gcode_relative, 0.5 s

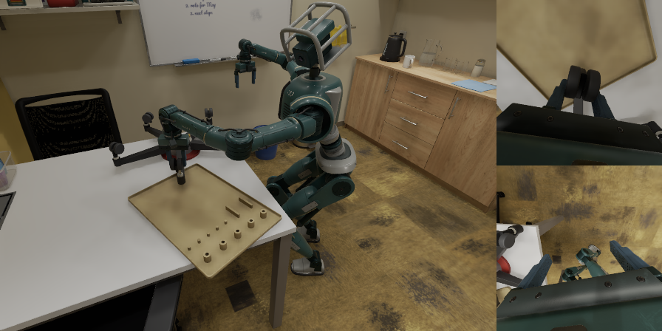R 368 -401 232, 1 0 -100, -70 -72 -1, 110. L 558 302 125, 0 2 -100, 99 12 0, 43. Base. Camera 168 1187 733, 10 -82 -56, -99 -11 -1

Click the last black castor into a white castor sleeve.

T2 G91 G1 X0.4 Y-0.7 Z-10.9 A0.0 B0.0 C0.0 S33.5
